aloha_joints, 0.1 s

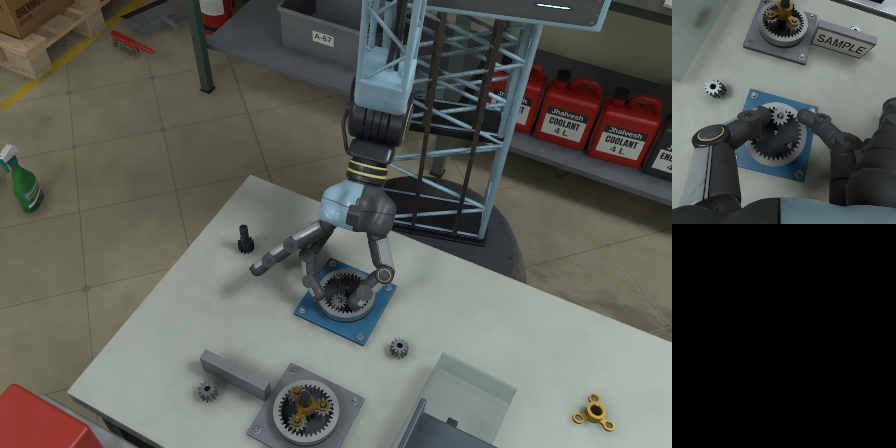R joints 7 51 -5 135 -7 -47 89, 646 -108 46, 66 -8 -75, -4 -100 7, 35, tips 0 -30 175, 30 124 157, 0 28 178, -30 124 157. Torso joints 695. Camera 1208 17 903, -62 -14 -77, -23 97 0
[0.119, 0.891, -0.092, 2.349, -0.126, -0.823, 1.559, 0.23, 0.000, -0.030, 0.175, 0.030, 0.124, 0.157, 0.000, 0.028, 0.178, -0.030, 0.124, 0.157, 0.695]

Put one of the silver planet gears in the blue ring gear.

[0.117, 0.878, -0.089, 2.353, -0.126, -0.814, 1.559, 0.31, 0.000, -0.042, 0.177, 0.030, 0.124, 0.157, 0.000, 0.028, 0.178, -0.030, 0.124, 0.157, 0.695]
